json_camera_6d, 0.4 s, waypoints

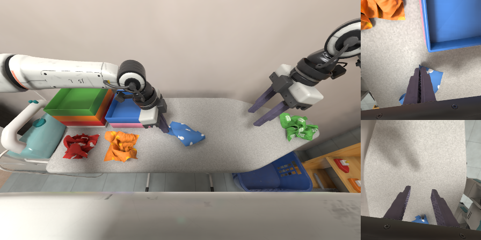R 276 -14 440, -21 56 80, 0 82 -57, 50. L -61 38 503, 21 56 80, 0 -82 57, 3. Base. Head 0 55. Camera 1340, 0 -57 -82
{"right": {"position": [0.276, -0.014, 0.440], "rotation": [0.978, 0.117, 0.172, 0.002, 0.821, -0.571], "gripper": 0.050}, "left": {"position": [-0.061, 0.038, 0.503], "rotation": [-0.977, 0.123, 0.175, -0.001, -0.821, 0.571], "gripper": 0.003}, "base": [0.000, 0.000, 0.000], "head": [0.001, 0.959]}

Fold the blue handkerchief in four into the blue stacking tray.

{"right": {"position": [0.195, 0.010, 0.443], "rotation": [0.978, 0.117, 0.172, 0.002, 0.822, -0.570], "gripper": 0.050}, "left": {"position": [-0.062, 0.038, 0.503], "rotation": [-0.977, 0.122, 0.176, 0.001, -0.821, 0.571], "gripper": 0.000}, "base": [0.000, 0.000, 0.000], "head": [-0.001, 0.958]}
